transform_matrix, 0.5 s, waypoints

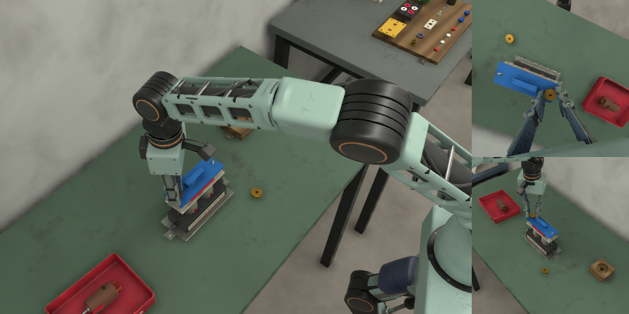R 627 36 1004, 0 0 -100, -27 96 0, 26. Base. Camera 333 531 1841, 19 -59 -79, -95 -31 1
matrix: -0.962 -0.275 0.003 0.627 -0.275 0.962 -0.001 0.036 -0.003 -0.002 -1.000 1.004; gripper: 0.026
base: 0.000 0.000 0.000

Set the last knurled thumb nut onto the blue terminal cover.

matrix: -0.961 -0.277 0.003 0.627 -0.277 0.961 0.000 0.035 -0.003 -0.001 -1.000 1.013; gripper: 0.032
